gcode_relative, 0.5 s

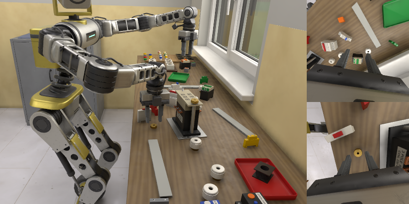R 408 -154 43, 0 0 -100, 93 36 0, 42. L 536 299 231, 0 0 -100, 63 77 0, 48. Base. Camera 490 -1053 502, -9 92 -39, 99 11 3

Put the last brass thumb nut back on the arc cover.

T1 G91 G1 X-0.5 Y-0.3 Z-23.5
